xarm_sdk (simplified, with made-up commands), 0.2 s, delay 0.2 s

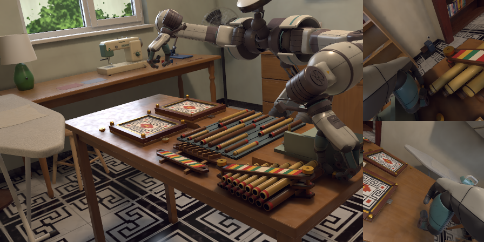R 663 -215 977, 1 0 -100, 100 0 1, 10, tips 24 37 133, 26 80 135, 9 54 93. L 784 842 803, 1 0 -100, -5 -100 0, 3, tips 24 -40 133, 27 -73 136, 8 -54 93. Base. Camera 1543 1336 1265, -50 -81 -31, -82 56 -10
right.set_servo_cartesian([662.5, -215.5, 976.9, 179.6, -0.1, 90.3])
right.set_gripper_position(72)
right.move_thumb(24.0, 36.5, 133.1)
right.move_index(26.4, 79.6, 135.0)
right.move_middle(8.6, 54.3, 92.6)
left.set_servo_cartesian([783.6, 842.4, 802.8, 179.8, -0.3, -2.7])
left.set_gripper_position(23)
left.move_thumb(24.1, -40.2, 133.5)
left.move_index(26.7, -73.4, 135.6)
left.move_middle(8.3, -54.2, 92.5)
base.move(0.0, 0.0, 0.0)

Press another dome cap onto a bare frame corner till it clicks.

right.set_servo_cartesian([662.9, -215.1, 976.7, 179.6, -0.1, 90.3])
right.move_thumb(24.0, 36.0, 133.0)
right.move_index(26.8, 80.0, 135.1)
right.move_middle(8.6, 54.8, 92.8)
left.set_servo_cartesian([783.7, 842.5, 802.6, 179.8, -0.3, -2.7])
left.set_gripper_position(0)
left.move_thumb(24.1, -44.2, 132.2)
left.move_index(26.7, -70.4, 134.2)
left.move_middle(8.3, -53.8, 86.0)
base.move(0.1, 0.0, 0.0)
